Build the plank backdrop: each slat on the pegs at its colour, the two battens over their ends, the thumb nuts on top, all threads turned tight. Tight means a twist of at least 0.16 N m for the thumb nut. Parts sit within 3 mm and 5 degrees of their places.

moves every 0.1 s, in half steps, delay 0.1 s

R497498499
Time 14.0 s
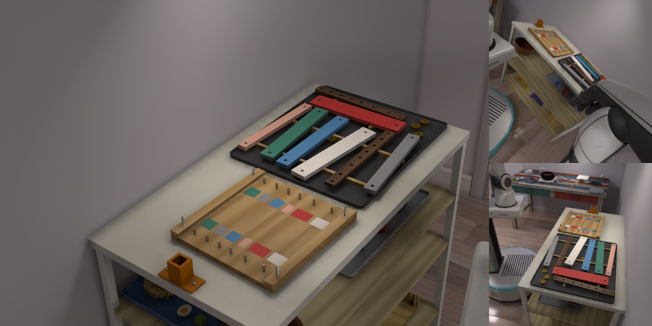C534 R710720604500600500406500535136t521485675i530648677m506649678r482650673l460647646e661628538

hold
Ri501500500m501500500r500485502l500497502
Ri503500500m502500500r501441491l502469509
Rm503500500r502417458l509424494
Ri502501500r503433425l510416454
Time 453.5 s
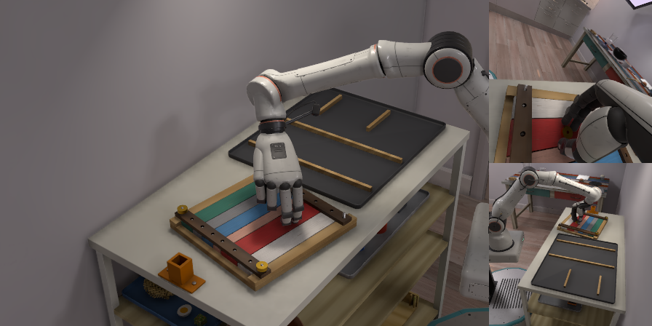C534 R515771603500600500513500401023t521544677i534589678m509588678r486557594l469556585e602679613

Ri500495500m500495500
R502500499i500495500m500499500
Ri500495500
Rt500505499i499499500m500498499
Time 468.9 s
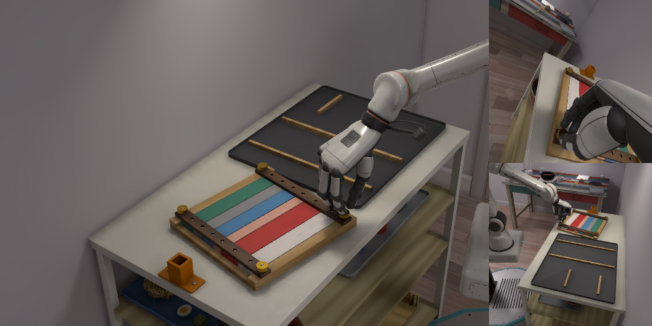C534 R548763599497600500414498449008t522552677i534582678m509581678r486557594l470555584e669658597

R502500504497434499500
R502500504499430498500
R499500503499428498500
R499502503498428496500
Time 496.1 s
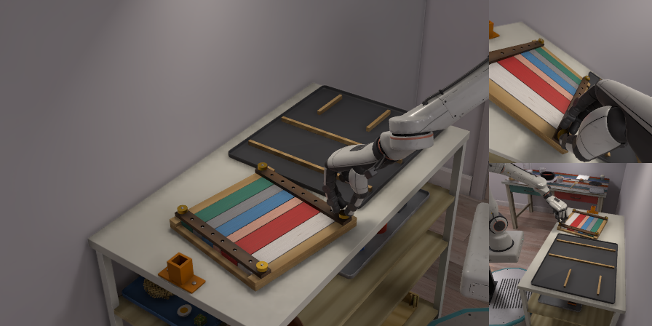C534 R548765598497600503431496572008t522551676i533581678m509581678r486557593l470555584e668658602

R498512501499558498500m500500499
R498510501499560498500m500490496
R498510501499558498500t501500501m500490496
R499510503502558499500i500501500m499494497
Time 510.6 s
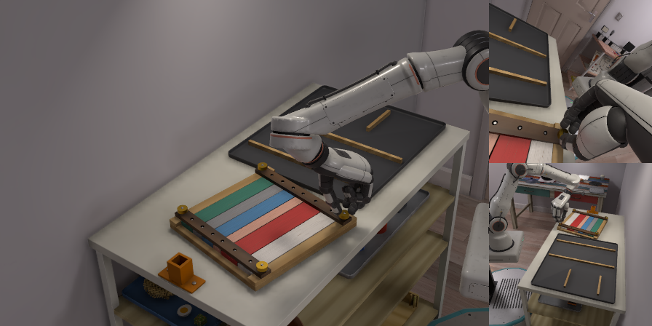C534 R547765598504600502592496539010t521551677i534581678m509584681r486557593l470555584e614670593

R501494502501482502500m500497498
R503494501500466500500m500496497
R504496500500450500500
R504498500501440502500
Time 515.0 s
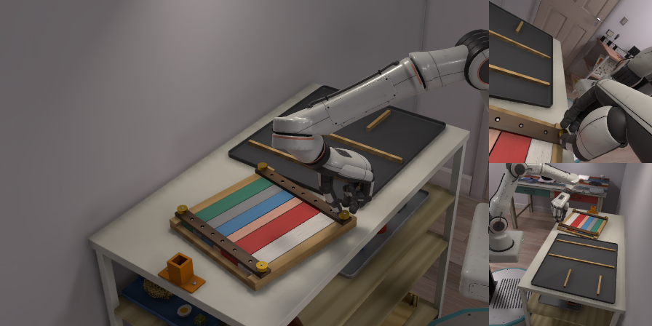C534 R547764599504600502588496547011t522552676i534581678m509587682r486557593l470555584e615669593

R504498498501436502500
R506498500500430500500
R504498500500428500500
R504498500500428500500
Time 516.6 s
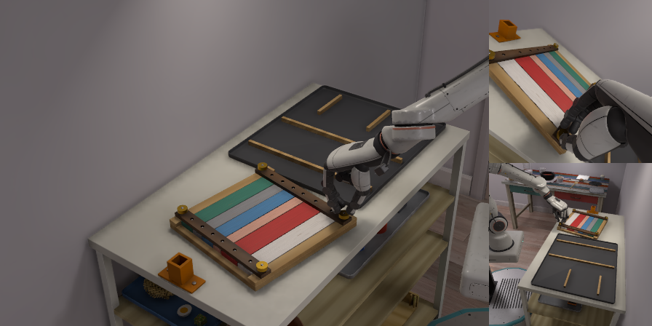C534 R548765598499600502413498550009t522552676i534581678m509582678r486557593l470555584e673659602

R502496504499460503500
R502498504499468503500
R502498504498470501500
R501498502498470501500
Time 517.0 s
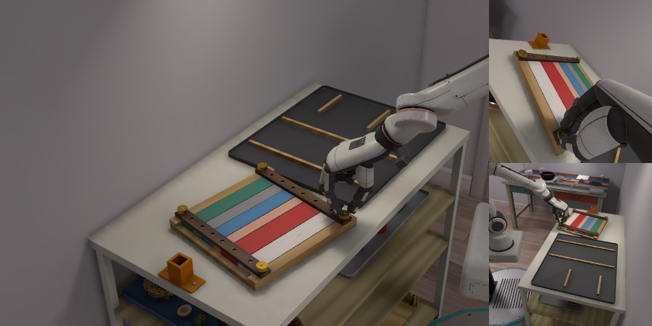C534 R548765598498600502402497521009t522552676i534581678m509582678r486557593l470555584e678660601

R499498503496470502500
R501498502498472501500
R501498502498472501500
R501498502497472499500
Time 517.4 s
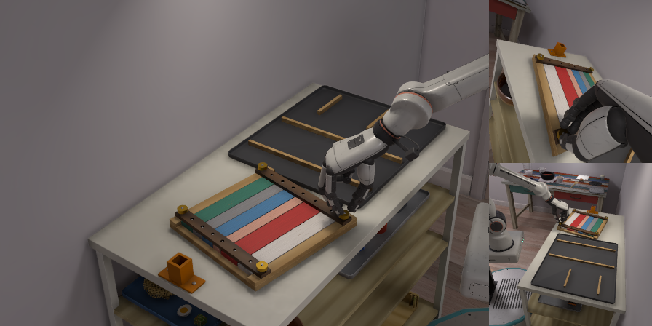C534 R548764599497600501400497495009t522552676i534581678m509582678r486557593l470555584e678660598

R499498503497472499500
R498500501498468501500
R500500500498464501500
R501498502498462501500
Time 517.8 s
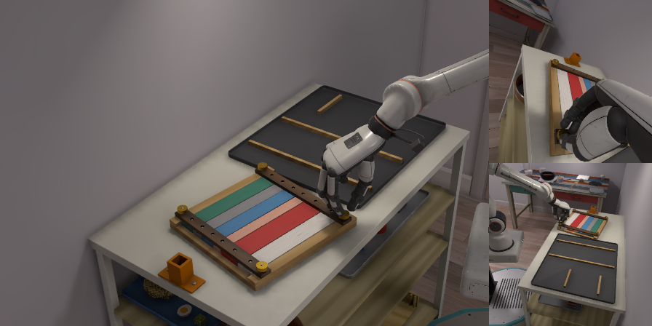C534 R548764599497600500403497475009t522552676i534581678m509582678r486557593l470555584e675659597

R501498502498458501500
R499500503500450500500
R499500503499442498500
R499500503499434498500
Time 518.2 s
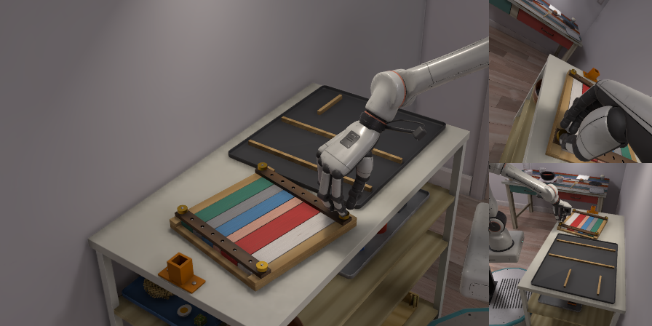C534 R548764599497600499418497443009t522552676i534581678m509582678r486557593l470555584e667658597

R502500504499430498500
R502500504498428496500
R499500503498428496500
R500502504498426496500
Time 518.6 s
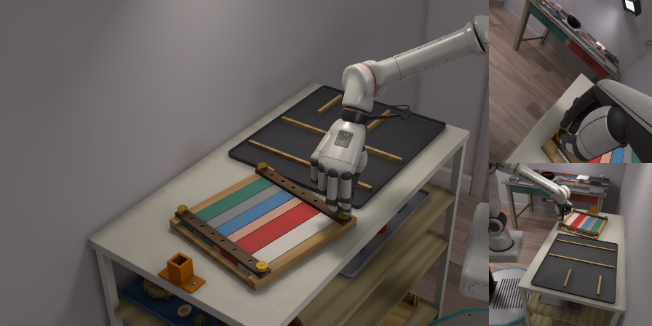C534 R548764599498600498459497409009t522552676i534581678m509582678r486557593l470555584e650658602

R502502504498428496500
R501500502500428496500
R500500500501430497500
R501502502501442497500
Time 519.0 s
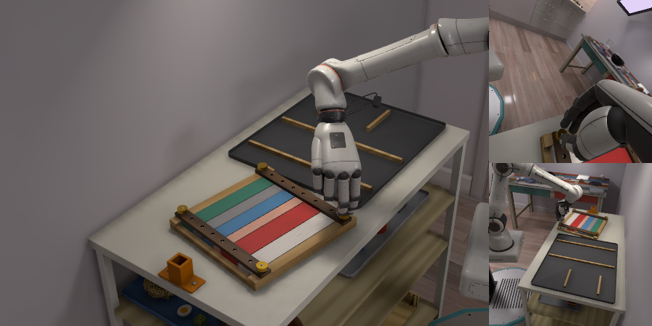C534 R547764599499600497520497402009t522552676i534581678m509582678r486557593l470555584e629663607

R501502502502458495500
R501508502502476495500
R503514501
R503516503501504497500
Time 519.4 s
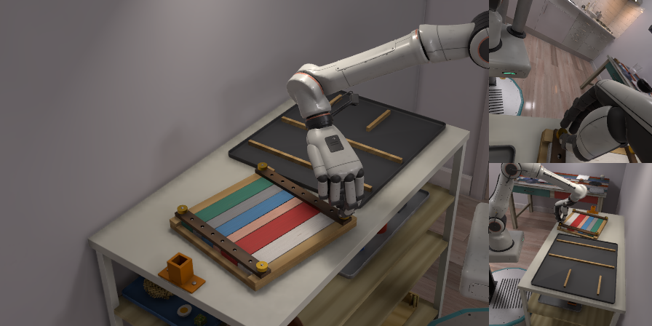C534 R547765599501600497539497408009t522552676i534581678m509582678r486557593l470555584e623665608

R503516503500508500500
R503512503500516500500
R505508502500526500500m500499499
R504510500500540500500
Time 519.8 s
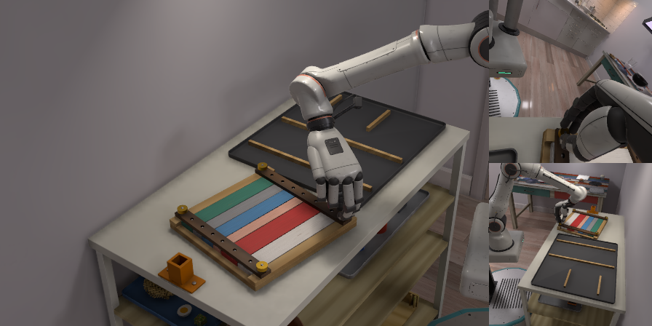C534 R547767599502600497530496405009t521552676i534581678m509582678r486557593l470555584e624665608

R504510500503552501500
R505508502501558502500t500500501
R504508500501558502500m500498500
R504510500501560502500i500500499
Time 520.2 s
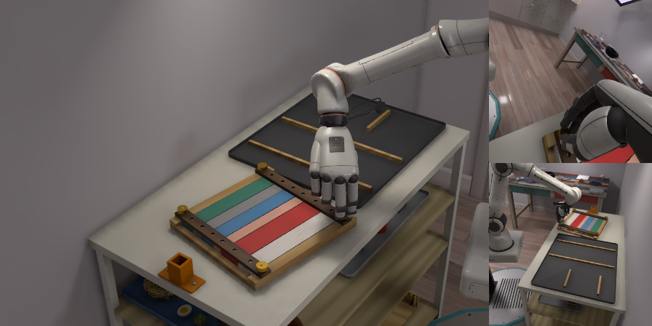C534 R547767599501600497491497400009t521552677i534581678m509582678r486557593l470555584e633662607

R506510500501560502500
R506510500501558502500
R504510498501558502500
R504510498499558503500t501501500m499498499
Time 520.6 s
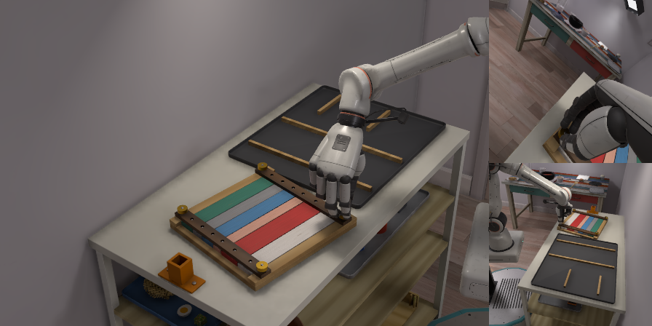C534 R548767599499600498449498414009t520551677i534581677m509582678r486557593l470555584e647658603

R504510498499558503500i500500501
R506510498500560500500t502502499
R505510496500558500500
R503510497501552502500t502503499
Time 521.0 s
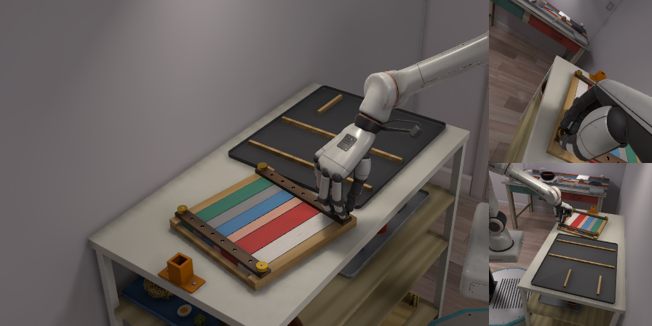C534 R548767599499600498417498445010t520550677i534581678m508581678r486557593l470555584e661658599

R505510496503548501500
R506512498503542501500t503504499m501499499
R504512498500536500500
R503510497500530500500t503504499
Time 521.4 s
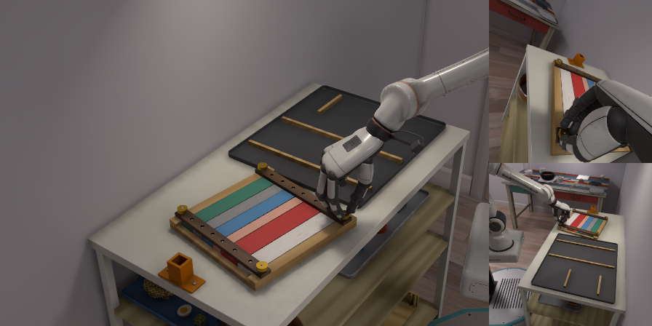C534 R548767599497600499403497477010t520550677i534581678m509581678r486557593l470555584e672659597

R503512497502528499500t503505500m500498500
R503512497502528499500
R503512497502526499500
R502512499500526500500
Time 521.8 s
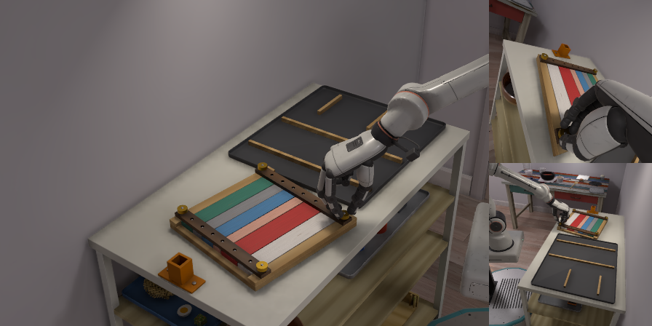C534 R548767599497600500400497498010t521550677i534581678m509581678r486557593l470555584e676660598

R502512499500528500500
R502512499502528499500t504506498
R502512499502528499500
R500512500500532500500
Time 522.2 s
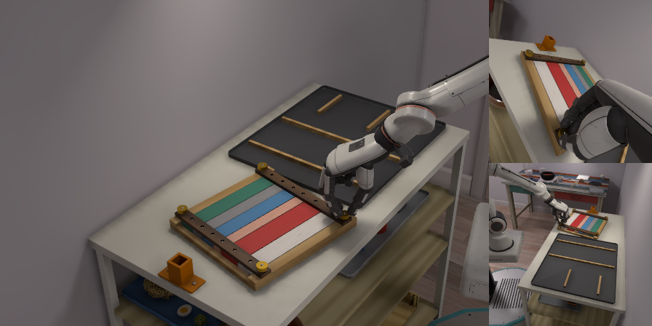C534 R548767599497600501402497518009t521551677i534582678m509582678r486557593l470555584e678660600

R500512500500536500500i499499500
R500512500502540499500
R497510499502548499500m500498499
R497510499502556499500t503507498
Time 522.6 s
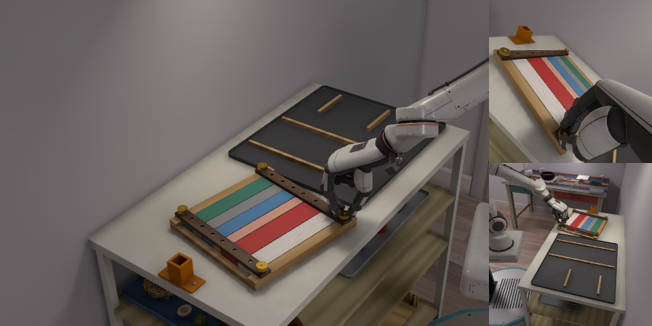C534 R548767598497600501411497545009t521551677i533581678m509581678r486557593l470555584e676659602

R498510501500560500500i500499499
R498510501500560500500
R497510499501558497500
R496510500501558497500t504508499
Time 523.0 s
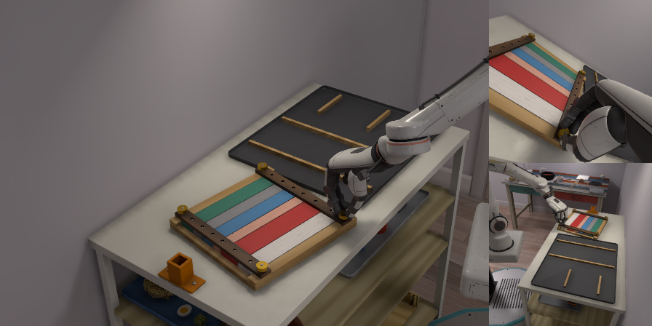C534 R548767598498600502444497583009t520551676i534581678m509582678r486557593l470555584e661658600

R496510502501558497500t505508499
R498510501502560499500
R496510502502560499500t507508499
R496510502500560500500t508508498
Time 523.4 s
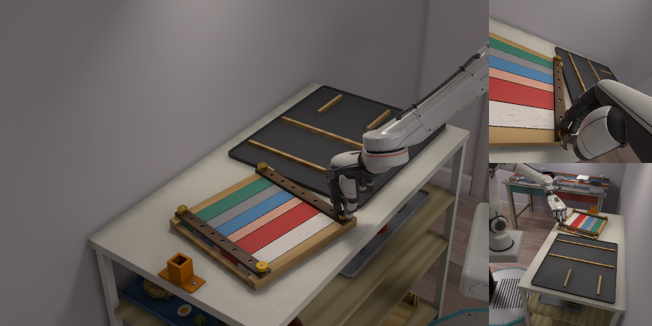C534 R548767598499600503479496598009t518551677i533581677m509582678r486557593l470555584e650658597

R494510502499560498500t509508498i500500501
R495510504499560498500t510507498m500496498
R495510504502560499500t511506499m500495498
R499510503502550499500
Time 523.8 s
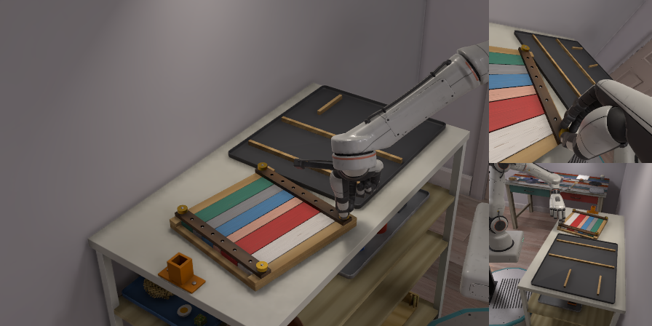C534 R548767598500600503524497597005t522556675i533581678m509584679r486557593l470555584e636661592

R499512503500526500500t507501500m499494498
Rt506499500m499493497
Rt506497501i500501500
Rt506497501m500493497
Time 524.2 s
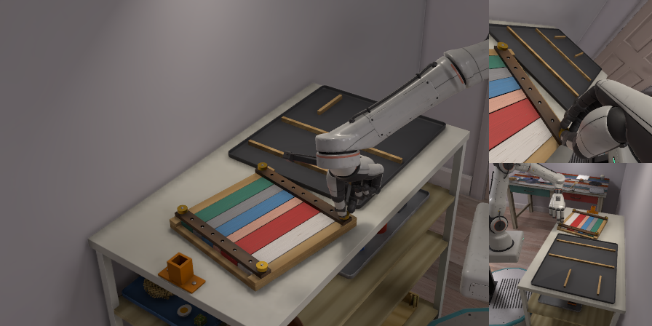C534 R548767598501600503540497591003t522557675i533581678m509583678r486557593l470555584e630663591

R499510503502510499500t505496502
R499510503502534499500t505495502
R497512503499552498500t505494502m499493497
R495512504499558498500t505493502i500500499m499493497
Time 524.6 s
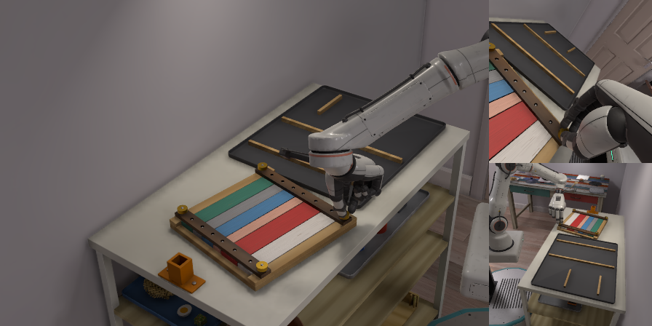C534 R548767598501600503555497583004t522557675i534582678m509582678r486557593l470555584e627664591

R495512504502558499500t505492502
R497512503502560499500t506491503
R497512503500560500500t506490503
R496512506500560500500i500500501
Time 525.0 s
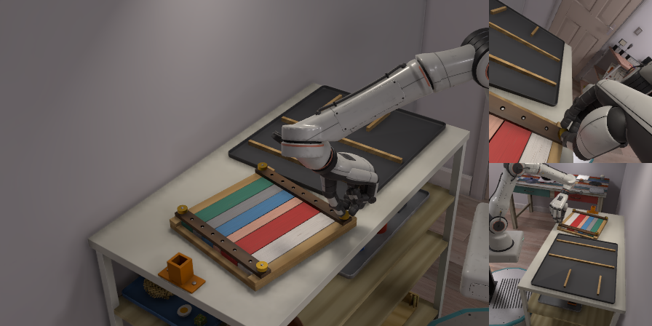C534 R548767598503600502586497551003t521557675i534581677m509580678r486557593l470555584e617668592

R497512508500554500500t506488504
R497512508500542500500t506487504
R497512508500528500500t506486504
R497512508502514499500t507485504
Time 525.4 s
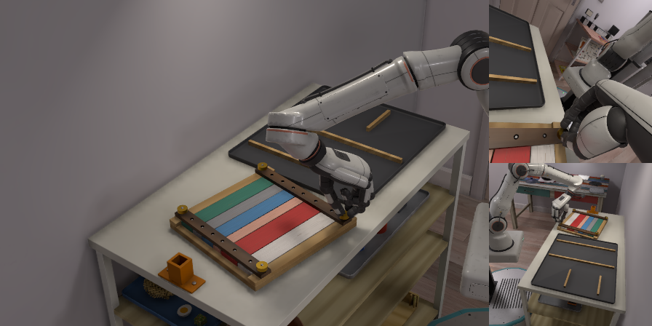C534 R548766598503600501598497518003t521556675i534581678m509580678r486557593l470555584e612671595

Rt507484504m500496498
Rt507484504
Rt507483504i500499499
R497510508t507478504i500504499m500501498
R497504508501496502500t507470503i500511499m500508498
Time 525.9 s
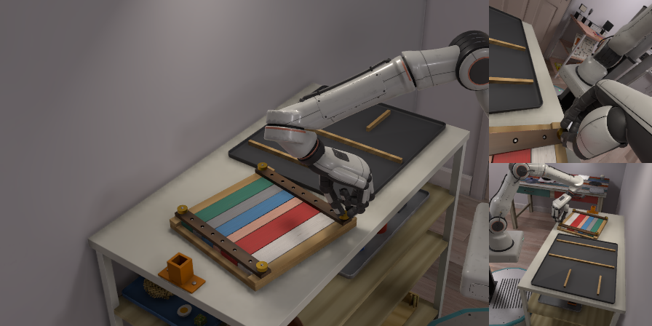C534 R548766598503600500599497514003t521556676i534581678m509580677r486557593l470555584e612671596

R499496507500494504500t502478500i500513500m500512499
R502488506500496504500t495500498i500510500m500512500
R505486502500490504500t494510498i500503501m500506502
R503492501501478502500t496512499i500499501
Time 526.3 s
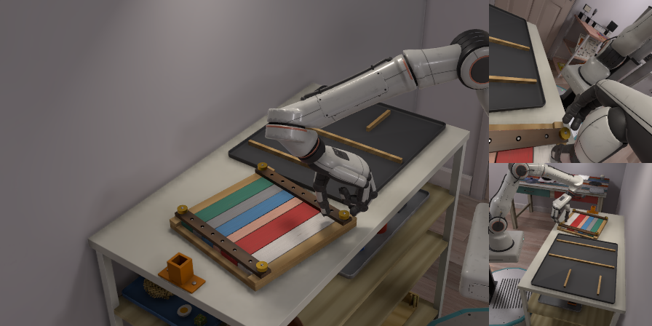C534 R547766599501600500599499517044t526528678i533594677m509592676r486557593l470555584e613670596

R503496501501468502500t498506499
R502498499500464500500
R503498501500464500500
R503500501502464499500
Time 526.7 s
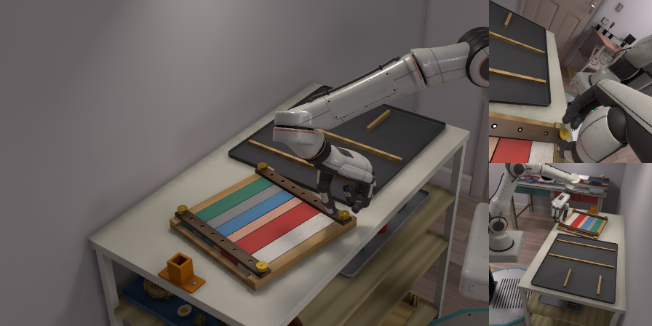C534 R547765599500600500591500541033t521539676i533593678m509594678r486557593l470555584e617668594

R503498501501470502500
R503498501501484502500
hold
hold
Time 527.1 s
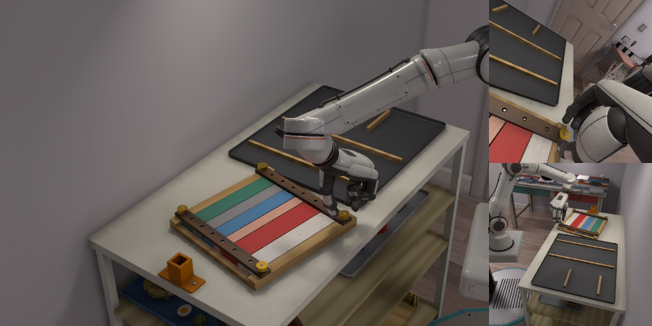C534 R547765599500600500582500557033t521539676i533593678m509594678r486557593l470555584e620667593

R495484509i500498500m500499500
R486470519500498500500t500506500i500492500m500494500
R481476527500488500500t500511500i500489499m500489500
R479488528500478500500t500511500i500494499m500490500
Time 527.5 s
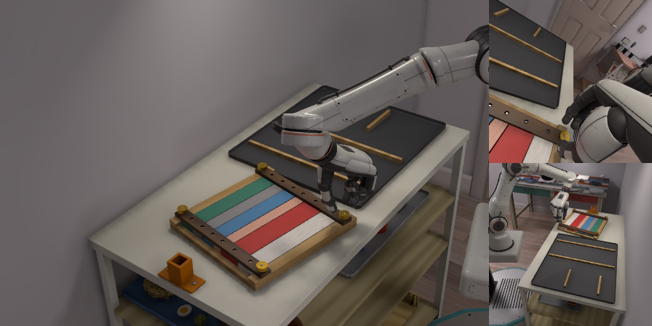C534 R546762600500600500582500557029t521541676i534590678m509592678r486557593l470555584e619667593

R485496521500470500500t500504500i500496500m500495500
R493498514503466501500i500501500m500501500
R495498509503464501500t500502499i500498500m500499500
R495496509501464502500t500501500
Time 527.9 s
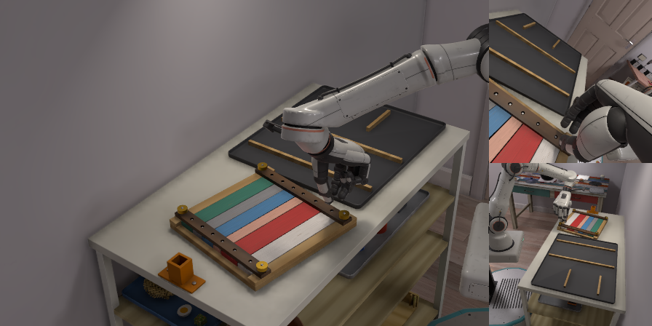C534 R542761605500600500565499576012t521550676i534583678m509583678r486557593l470555584e622666593

R496496510500464500500t500502500i500499500m500499500
R496498510500462500500t501508498i499497499m500497498r500501497l500501497
R494498511501464502500t500501500i500500501m500499500r500500501l500501500
R492498512501464502500t500504499i500498500m500498500r500500499l500500499
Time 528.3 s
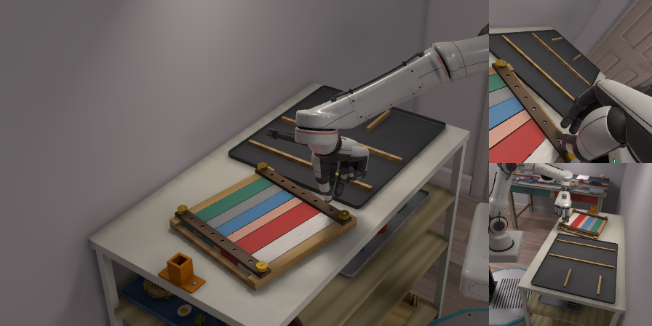C534 R540760607501600500541500591004t522555675i533580677m509580677r486557592l470556583e628663594

R492498512501464502500t499496501i501501500m500501501r500500502l500500502
R493498514501464502500
R491496515501464502500
R490496517501464502500
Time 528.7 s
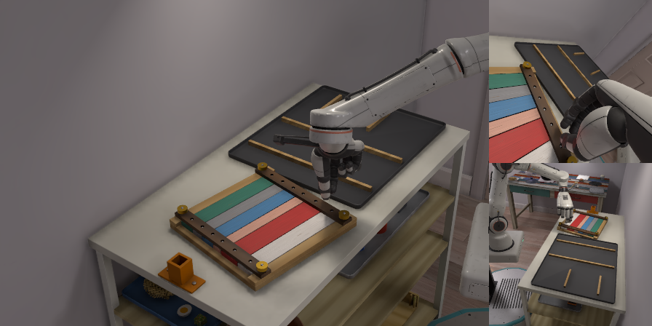C534 R538760609500600500518500598007t521553676i534581678m509581677r486557594l469556584e633661595

R490498517503466501500
R488498518501464502500
R486498519501464502500
R489498520501464502500
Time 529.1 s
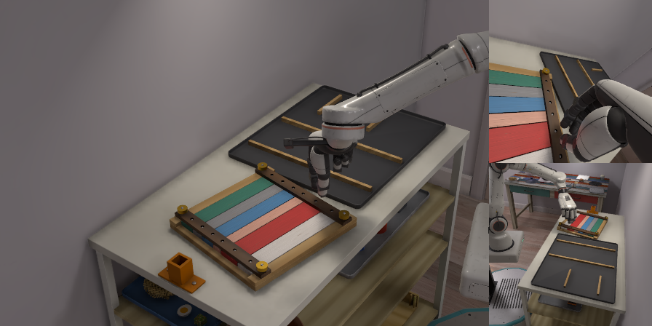C534 R535760613500600501490499599008t521552676i534581678m509581678r486557594l469556585e639660596

R488498518501464502500
R489498520501464502500
R488498518501466502500
R487498521501466502500
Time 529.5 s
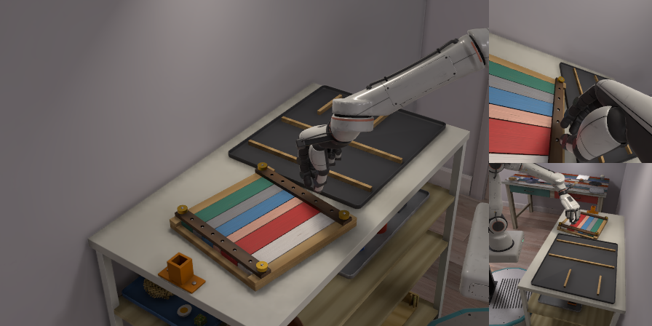C534 R531760617500600501462499593008t521552676i534581678m509581678r486557594l469556585e645659598

R486498519501464502500
R489498520499464503500
R489496520499464503500
R488498518501466502500
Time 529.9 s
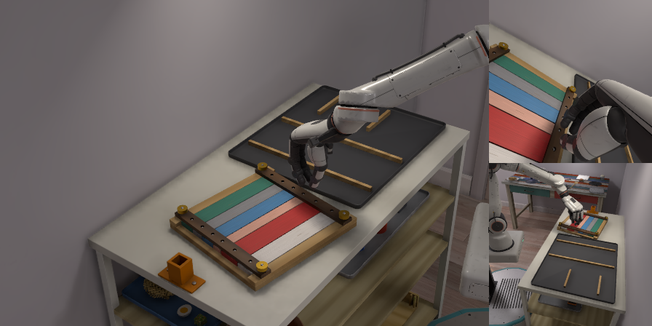C534 R528760620500600501438499578008t521552676i534581678m509581678r486557594l469556585e650658599

R486498519501464502500
R488498518499464503500
R488498518499464503500
R488498518499464503500
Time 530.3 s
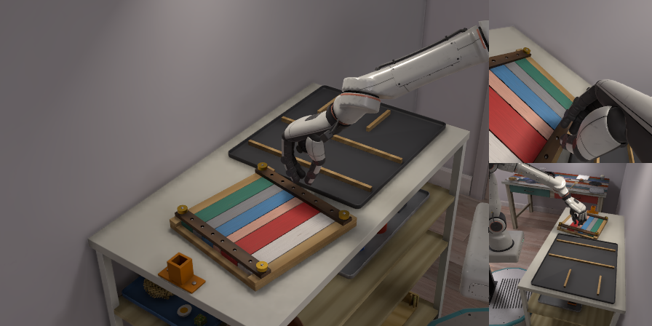C534 R525760624499600501419499558008t521552676i534581678m509581678r486557594l469556585e652658600

R489498520498466501500
R489498520498466501500
R488498518499468503500
R487498516499468503500
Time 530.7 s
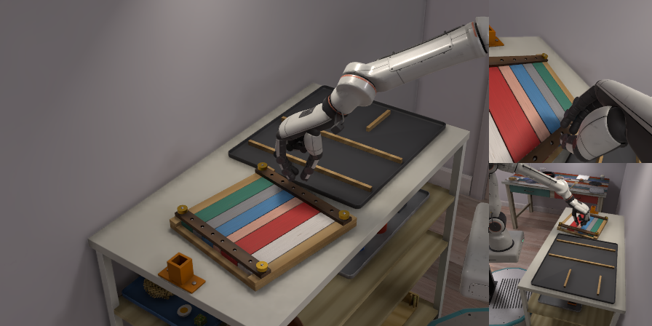C534 R522760628499600500406499534008t521552676i534581678m509581678r486557594l469556585e650658601

R487500516498466501500
R485498517498466501500
R487498516498466501500
R485496517499464503500
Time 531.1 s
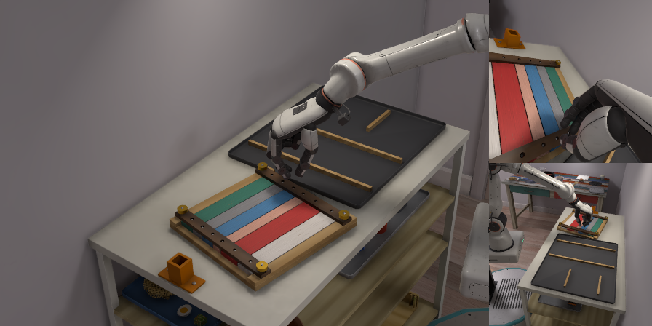C534 R519760632499600500400499509008t521552676i534581678m509581678r486557594l469556585e645659604

R486498519497462503500
R486498519496464502500
R488498518498464501500
R487498516498464501500
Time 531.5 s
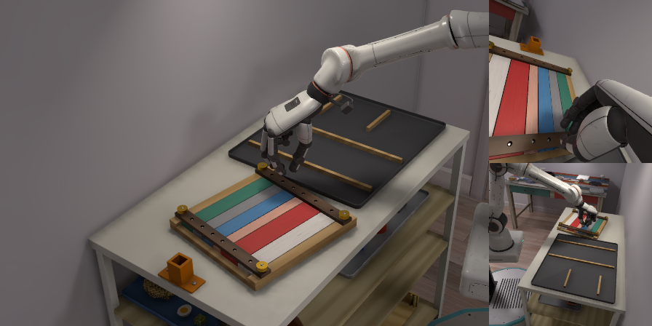C534 R515760636498600499402498481008t521552676i534581678m509581678r486557594l469556585e637661609

R486500519498464501500
R486500519500464500500
R488498518500464500500
R489498515498464501500
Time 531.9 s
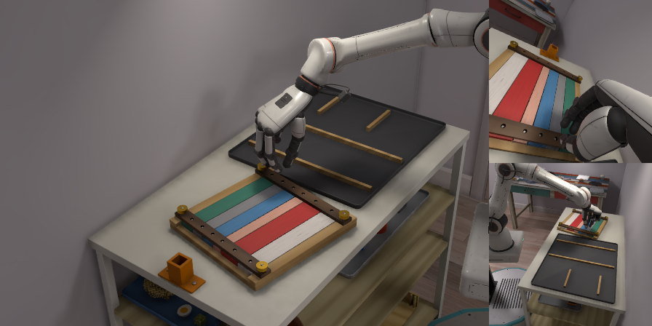C534 R512760639498600499411498454008t521552676i534581678m509581678r486557594l469556585e628664615

R491500515498466501500
R492500512499466498500
R492498512499464498500
R492498512500464500500
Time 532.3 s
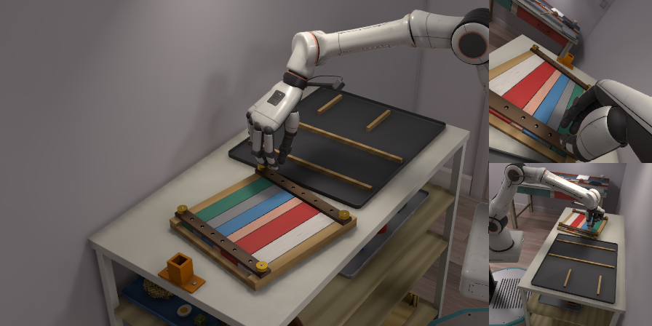C534 R509760642499600498427498432008t521552676i534581678m509581678r486557594l469556585e619670622

R494500511498464501500
R494500511497464499500
R494500511499464498500
R494500507499466498500
